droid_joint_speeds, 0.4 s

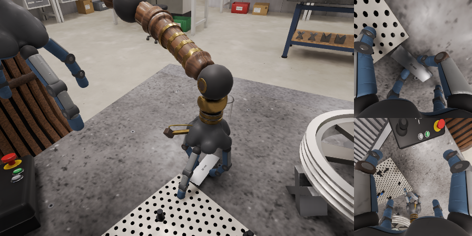R joints 45 69 -71 115 78 -115 -26, 613 -197 315, 0 0 -100, 0 100 0, 195, tips 0 -110 179, 109 0 179, 0 109 179, -109 0 179. L joints 5 69 -84 34 76 -74 23, 865 58 17, -1 -5 -100, -99 12 1, 37, tips 0 29 178, 123 0 174, 0 -28 177, -125 0 174. Torso joints 284. Camera 1018 -362 535, -40 69 -60, 87 49 -2

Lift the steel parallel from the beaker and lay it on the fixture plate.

[0.00, 0.00, 0.00, 0.01, 0.00, 0.00, 0.00, 0.00, 0.000, 0.000, 0.000, 0.000, 0.000, 0.000, 0.000, 0.000, 0.000, 0.000, 0.000, 0.000, 0.05, 0.03, -0.04, 0.09, 0.03, -0.02, 0.05, 0.89, 0.000, 0.000, 0.000, 0.000, 0.000, 0.000, 0.000, 0.000, 0.000, 0.000, 0.000, 0.000, 0.002]
